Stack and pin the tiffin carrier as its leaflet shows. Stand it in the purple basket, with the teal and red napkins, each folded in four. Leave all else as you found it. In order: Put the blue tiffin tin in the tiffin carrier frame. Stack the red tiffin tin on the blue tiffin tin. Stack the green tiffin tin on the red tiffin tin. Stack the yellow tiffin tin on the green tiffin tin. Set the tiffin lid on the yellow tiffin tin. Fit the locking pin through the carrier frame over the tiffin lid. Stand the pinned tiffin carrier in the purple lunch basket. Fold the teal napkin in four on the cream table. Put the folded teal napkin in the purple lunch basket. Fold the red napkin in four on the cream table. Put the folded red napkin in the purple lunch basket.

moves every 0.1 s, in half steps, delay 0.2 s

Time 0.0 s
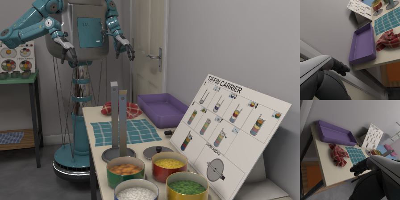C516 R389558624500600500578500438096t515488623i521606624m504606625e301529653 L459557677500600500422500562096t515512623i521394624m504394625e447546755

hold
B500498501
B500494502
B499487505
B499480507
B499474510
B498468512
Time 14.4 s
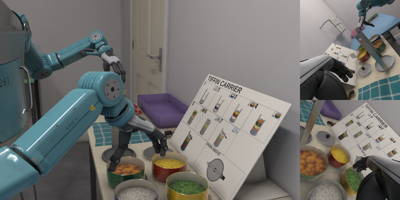C516 R489586399500600500576500565096t516476616i521618617m504619618e429564333 L461565531516597480440526575060t515491625i521416625m504416625e377552551

R497558495t500502501i500501499
R499554498t500506503i500497502m500498501
R500548500t500501500i500499501m500498502
R500538500t500502501i500501499m500499500
R500524500t500510504i500496502m500496501
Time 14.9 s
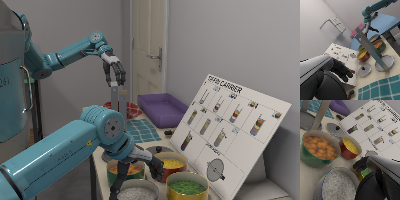C516 R488602397500600500572501569096t516479618i521616618m504617619e421567331 L461565531516597480440526575060t515491625i521416625m504416625e377552551

Rt500499500i500499501m500499501
Rt500502501i500498501m500499501
R500500500t500510502i500494502m500495501
Rt500501501i500497502m500496503
Ri500500501
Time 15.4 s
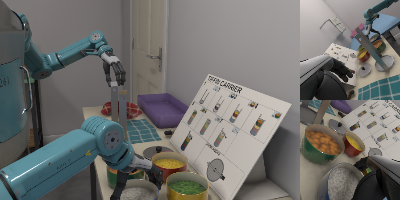C516 R488606397500600500573500569096t515485620i521612619m504613620e420568331 L461565531516597480440526575060t515491625i521416625m504416625e377552551

Rt500493498i500506498m500498503
Rm500495503
Rm500495502
Ri500501499m500499500
Rt500511503i500491503m500496500
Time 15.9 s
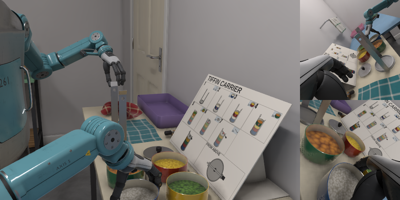C516 R488606397500600500573500569096t515481619i521616618m504609625e420568331 L461565531516597480440526575060t515491625i521416625m504416625e377552551

Rt500522506i500485506m500492501
Rt500529505i500481506m500489501
Rm500489501
Rt500524503
hold
hold
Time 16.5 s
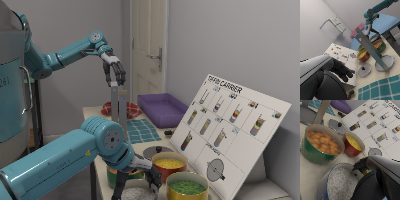C516 R488606397500600500573500569096t515489622i521608621m504606625e420568331 L461565531516597480440526575060t515491625i521416625m504416625e377552551

Rm501489501
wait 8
Rt501524503i499488503
hold
hold
R501480502
R499454503
R500422509
R496404518
R493394529500502500500t500522503m500487502
R490394537500504500500
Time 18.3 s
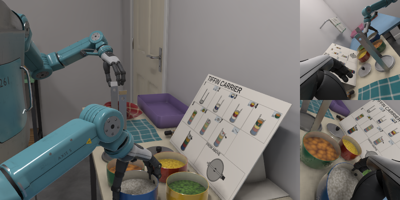C516 R488598398500600500573500569096t516490622i521609621m504607624e422567331 L461565531516597480440526575060t515491625i521416625m504416625e377552551

R489396544500504500500
R488398547500504500500
R489398549500504500500
R488398549500504500500e571452553
R486402555501504502500e575428540
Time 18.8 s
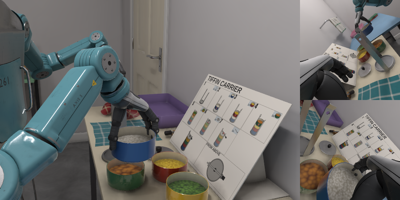C516 R485570408500600500575500567096t516490623i521609621m504607625e437561339 L461565531516597480440526575060t515491625i521416625m504416625e377552551

R484406560500504500500e574408533
R482422573500506500500e566404540
R478438588500506500500t498521502i499485504m501485501e556406552
R475460599503506501500e545412560
R473478604503506501500e533428571
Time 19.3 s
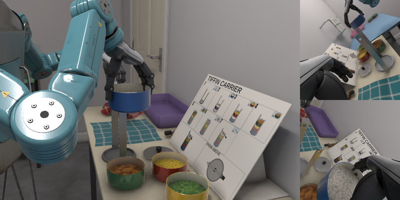C516 R481544426500600499578501563096t517491623i521611620m504609625e459536355 L461565531516597480440526576060t515491625i521416625m504416625e377552551

R473492607502506499500t497519502i499483505m501483502e522434577
R471496608502506499500e514430578
R472498603502506499500e505428579
R475500594502506499500e496450579
R482498573e491476565
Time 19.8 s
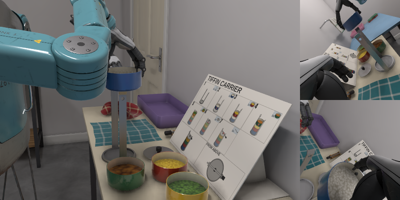C516 R474540452500600499581501558096t517491623i521612620m504610624e465520371 L461565531516597480440526576060t515491625i521416625m504416625e377552552

R488498549503502501500t497519502i500482505m502482502e494482539
R494498523
hold
hold
R498518496498500501500e502494495
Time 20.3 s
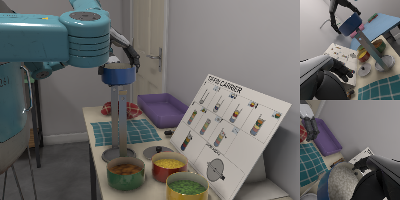C516 R470540468500600499583501555096t516491623i522611620m505610624e464511385 L461565531516597480440526575060t515491625i521416625m504416625e377552551

R498538492494500501500e503494492
R498552492494500501500e501518493
R498560496
R498576501
R500590500t498518502m500482502
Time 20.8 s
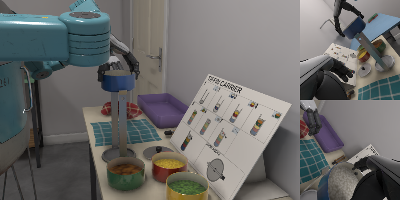C516 R470547467499600496583503555096t515491623i522611620m505610624e464512384 L461565531516597480440526575060t515491625i521416625m504416625e377552552

R500596500
R500598500
R499600498e490550494
R499600498e488548495
R500598500e486548498
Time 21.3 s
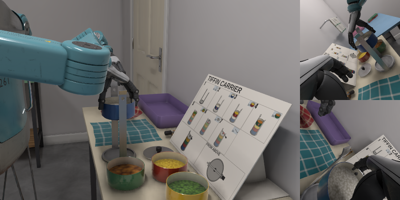C516 R470574467499600496583503555096t515491623i522611620m504609624e462529382 L461565531516597480440526575060t515491625i521416625m504416625e377552551

R498594501e484546499
R498578501e485538501
R499558498
R500540500
R500528500
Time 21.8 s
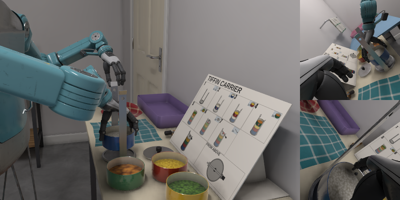C516 R470598467499600496583503555096t515491623i522611620m504609624e458540383 L461565531516597480440526575060t515491625i521416625m504416625e377552552

R500522500t498517502i498481505
R500520500
R500512500
hold
hold
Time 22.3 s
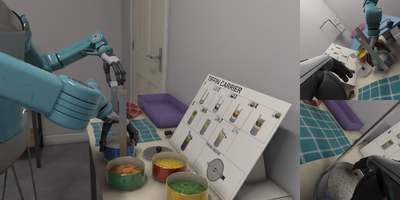C516 R470605467499600496583503555096t515490623i521611620m504609625e456543383 L461565531516597480440526575060t515491625i521416625m504416625e377552551

R499506498t499512502i499486504m501487502
Rt500504501i500495502m500496501
Rt500499500i500501500m500501500
Ri500501499m500501499
Rt500499500i500501498m500502498
Ri500502498m500502498
Rt500496499i500506496m500505497
Rt500490494i500511493m500506496
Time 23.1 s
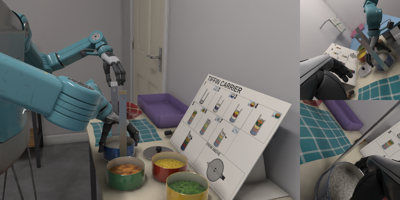C516 R470605467499600497583503555096t515486622i521613618m504611623e456543383 L461565531516597480440526575060t515491625i521416625m504416625e377552551

Rt501490494i500508495m500503497
Rt500494496i500503499m500499500
Rt501501500i500498502
R500500500i500496503
Ri500496503
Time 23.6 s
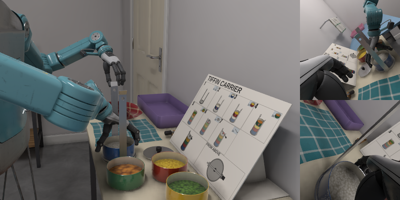C516 R470606467499600496583503555096t515477617i521622613m504615620e456544383 L461565531516597480440526575060t515491625i521416625m504416625e377552551

Rt500502501i500496503
Ri500496503
Ri500496503
Ri500497502
Ri501497502
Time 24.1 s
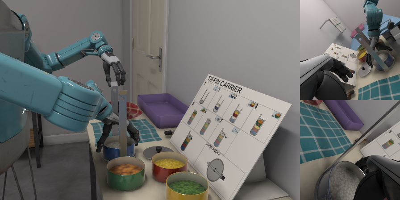C516 R470606467499600496583503555096t516480619i521617617m504614621e456544383 L461565531516597480440526575060t515491625i521416625m504416625e377552551

Rt499500500
Ri500497502
hold
Ri500496502
hold
R499498498
R499482498
R500458500t500499499i500497501m500501500
R500430500e519462497
R500408500t500498499i500503498m500502499e521450498
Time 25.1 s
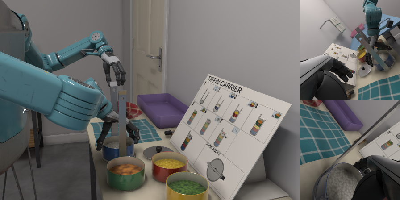C516 R470601467499600496583503555096t515480619i521612621m504615621e457542382 L461565531516597480440526575060t515491625i521416625m504416625e377552551

R500398500e520446499
R500394500t500498500i500504498e517446502
R500394500t500499499e515444503
R501394502t498499499i500502499m500501499e513444507
R503392501t500499499e510442506
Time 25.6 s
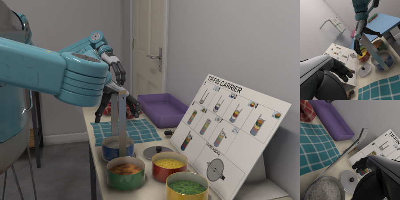C516 R470575467499600497583503555096t515478618i521616618m504617620e462528382 L461565531516597480440526575060t515491625i521416625m504416625e377552551

R505394497t501498499i500502499m500502499e509442504
R520400487i500501499
R539412475
R562438459
R579468447502500499500
